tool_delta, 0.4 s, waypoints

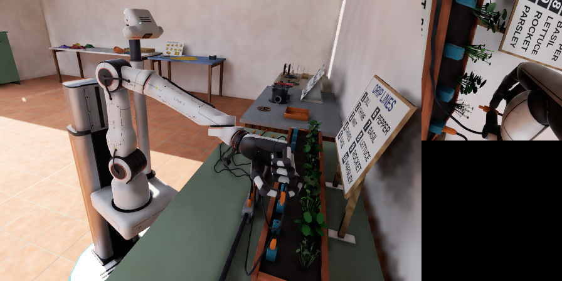R 195 395 510, 6 33 -94, 100 -4 5, 0, tips 24 57 154, 26 83 156, 9 64 88, -14 61 79, -32 59 72. Base. Camera 1420, 1 43 90, 100 -3 0

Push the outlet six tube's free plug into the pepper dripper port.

R503499500t500504498i501496498m500500500r500501500l501500500 B500500500
